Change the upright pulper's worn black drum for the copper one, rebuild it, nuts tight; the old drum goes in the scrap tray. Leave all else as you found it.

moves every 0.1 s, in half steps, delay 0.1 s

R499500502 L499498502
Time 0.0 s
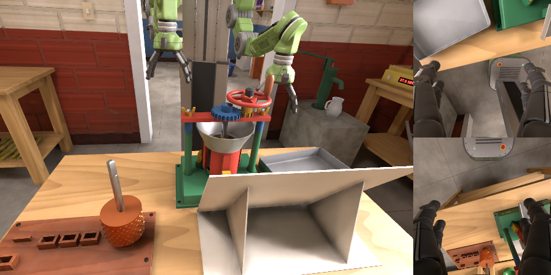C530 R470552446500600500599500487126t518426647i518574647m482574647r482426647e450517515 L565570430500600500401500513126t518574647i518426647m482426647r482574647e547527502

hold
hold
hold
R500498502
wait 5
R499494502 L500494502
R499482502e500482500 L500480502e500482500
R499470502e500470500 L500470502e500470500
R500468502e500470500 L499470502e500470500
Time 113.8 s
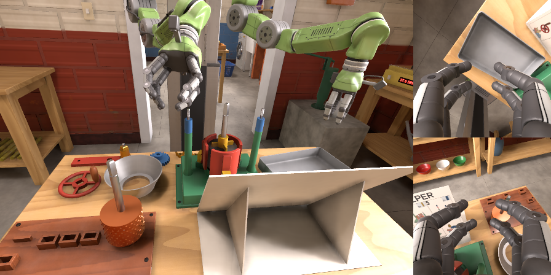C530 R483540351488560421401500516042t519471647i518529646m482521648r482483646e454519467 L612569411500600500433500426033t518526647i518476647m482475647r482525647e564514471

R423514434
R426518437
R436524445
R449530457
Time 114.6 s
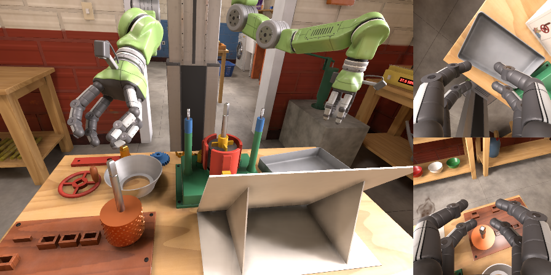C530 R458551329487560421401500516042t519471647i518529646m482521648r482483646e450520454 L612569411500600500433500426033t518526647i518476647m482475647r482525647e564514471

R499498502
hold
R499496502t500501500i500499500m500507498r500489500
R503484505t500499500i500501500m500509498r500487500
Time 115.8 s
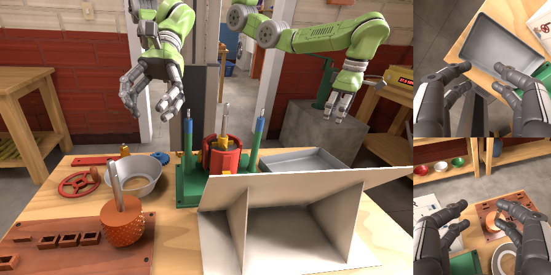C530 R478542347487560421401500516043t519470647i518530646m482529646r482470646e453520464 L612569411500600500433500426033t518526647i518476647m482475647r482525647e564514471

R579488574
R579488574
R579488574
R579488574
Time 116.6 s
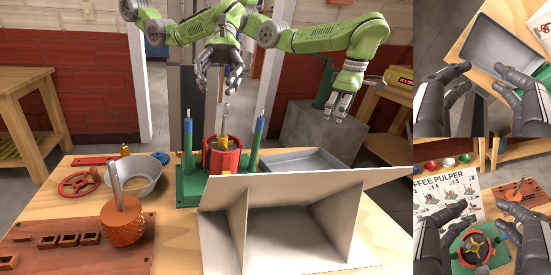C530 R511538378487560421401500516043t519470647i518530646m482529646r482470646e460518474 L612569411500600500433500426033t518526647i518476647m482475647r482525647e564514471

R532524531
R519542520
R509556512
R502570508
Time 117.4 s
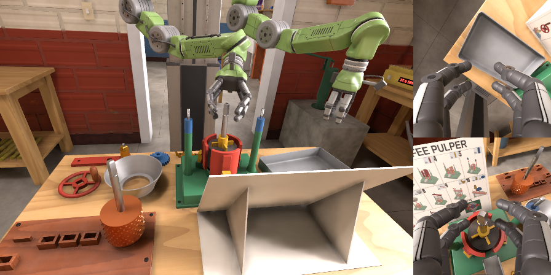C530 R518561384487560421401500516043t519470647i518530646m482529646r482470646e462524475 L612569411500600500433500426033t518526647i518476647m482475647r482525647e564514471

R497568503
R497556503
R499540502
R499520502
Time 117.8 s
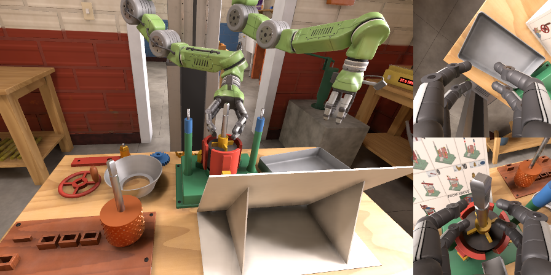C530 R518575384487560421401500516043t519470647i518530646m482529646r482470646e462528475 L612569411500600500433500426033t518526647i518476647m482475647r482525647e564514471

hold
R498498500
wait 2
R496498501
R496498499
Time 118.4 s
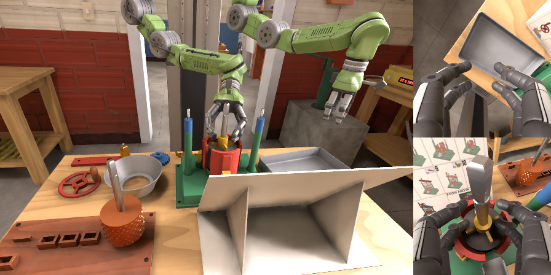C530 R518576384487560421401500516043t519470647i518530646m482529646r482470646e462528475 L612569411500600500433500426033t518526647i518476647m482475647r482525647e564514471

hold
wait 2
Rm500496501r500503501
hold
Rm500496501r500504501
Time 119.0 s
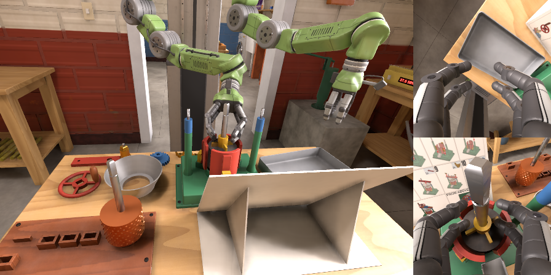C530 R518576383487560421401500516043t519470647i518530646m482528647r482471647e462528475 L612569411500600500433500426033t518526647i518476647m482475647r482525647e564514471

Rm500495500r500505500
Rm500494500r500505500
Rm500494499r500506499
Rm500494499r500506499
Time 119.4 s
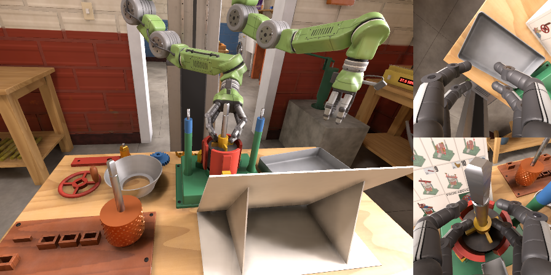C530 R518576383487560421401500516043t519470647i518530646m482522647r482477647e462528475 L612569411500600500433500426033t518526647i518476647m482475647r482525647e564514471

Rm500494499r500506500
Rm500494499
Rm500493499r500505500
Rm500492498r500507498
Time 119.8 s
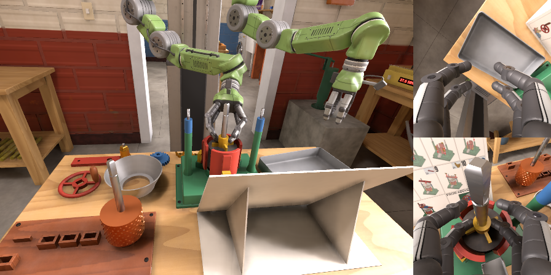C530 R518576383487560421401500516043t519470647i518530646m482520647r482479648e462528475 L612569411500600500433500426033t518526647i518476647m482475647r482525647e564514471

Rr500508498
R497498503
R497494503
R498486500
R498468500
R499452502
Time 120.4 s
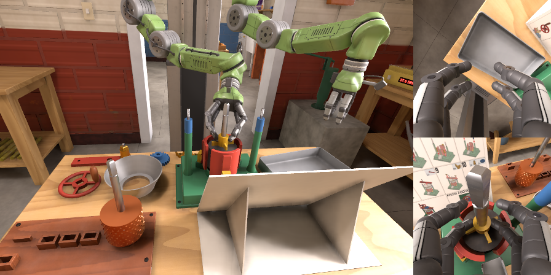C530 R518575383487560421401500516043t519470647i518530646m482519648r482480648e461528475 L612569411500600500433500426033t518526647i518476647m482475647r482525647e564514471

R499440502
R499432502
R497432503
R498432500
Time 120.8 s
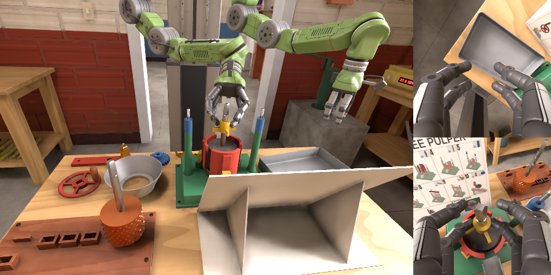C530 R518562384488560421401500515043t519470647i518530646m482519648r482479648e461526476 L612569411500600500433500426033t518526647i518476647m482475647r482525647e564514471

R498436500
R498444500
R499466502
hold
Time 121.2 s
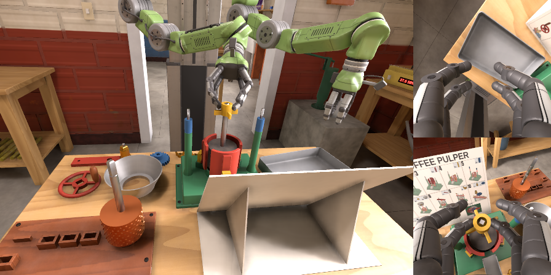C530 R518549383488560421401500516043t519470647i518530646m482519648r482479648e461522475 L612569411500600500433500426033t518526647i518476647m482475647r482525647e564514471

hold
R496498501
R497494503
R499474502
R499452502
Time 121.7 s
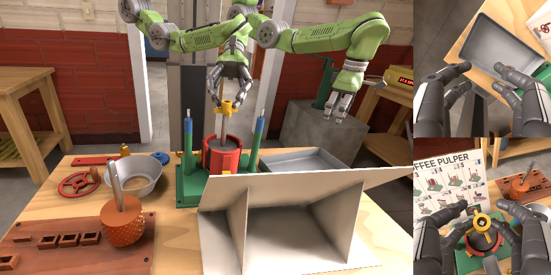C530 R518549383487560421401500516043t519470647i518530646m482519648r482479648e461522475 L612569411500600500433500426033t518526647i518476647m482475647r482525647e564514471

R496444501
R491446498
R486458491
R477472483
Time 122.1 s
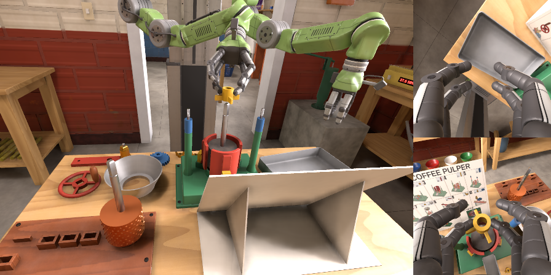C530 R517538383488560421401500516043t519470647i518530646m482519648r482479648e462519474 L612569411500600500433500426033t518526647i518476647m482475647r482525647e564514471

R464488471
R452500460
R436506447
R423510436
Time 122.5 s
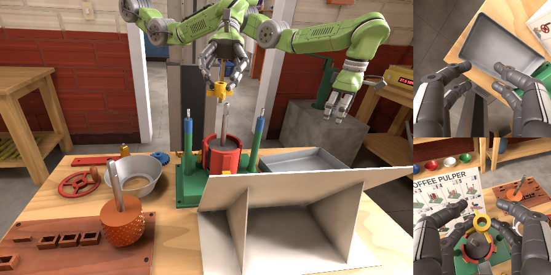C530 R510535377488560421401500516043t519470647i518530646m482519648r482479648e460518473 L612569411500600500433500426033t518526647i518476647m482475647r482525647e564514471

R416512431
R416510430
R416512430
R418512429
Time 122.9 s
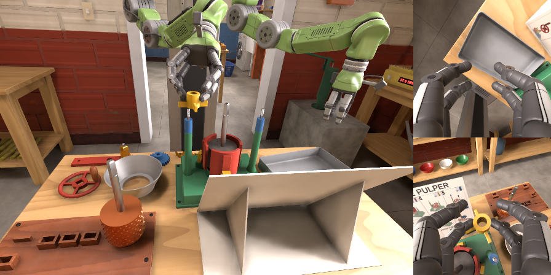C530 R494538362488560421401500516043t519470647i518530646m482519648r482479648e456520470 L612569411500600500433500426033t518526647i518476647m482475647r482525647e564514471

R417510427
R415510428
R416514430
R420516432
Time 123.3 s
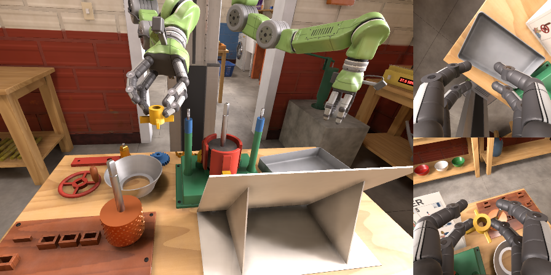C530 R476541345487560421401500516043t519470647i518530646m482519648r482479648e453520464 L612569411500600500433500426033t518526647i518476647m482475647r482525647e564514471

R431522442
R444528454
R462534470
R478532485
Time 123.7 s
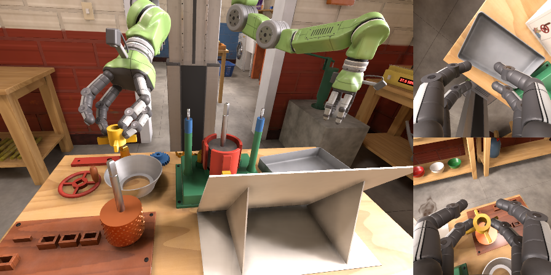C530 R461546332487560421401500516043t519470647i518530646m482519648r482479648e451520456 L612569411500600500433500426033t518526647i518476647m482475647r482525647e564514471

R491520496
R498506500
hold
hold
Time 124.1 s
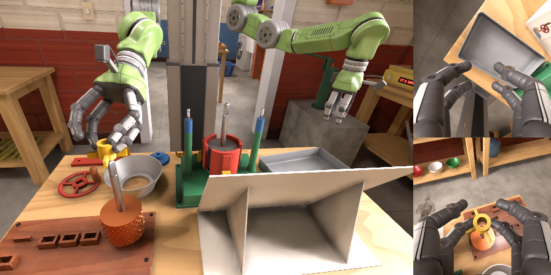C530 R458551330487560421401500516043t519470647i518530646m482519648r482479648e450521454 L612569411500600500433500426033t518526647i518476647m482475647r482525647e564514471

R499510504 L475496498501502496500
R499522504 L449494494502506491500
R499528502 L424490491503508485500
R499528502 L407486489502510483500
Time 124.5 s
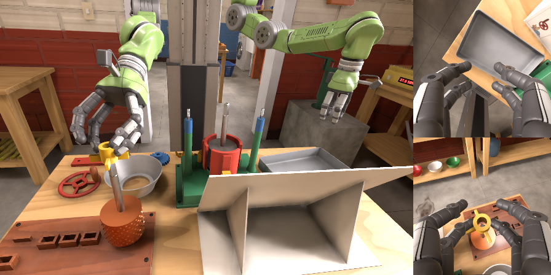C530 R459554330487560421401500516043t519470647i518530646m482519648r482479648e450522455 L607569410503600501432503427033t518525647i518476647m482475647r482525647e561515472

R499540502 L394486488504512483500
R499550502 L390488487504512481500
R499558502 L389490491501512479500
R499560502 L391492499495512479500
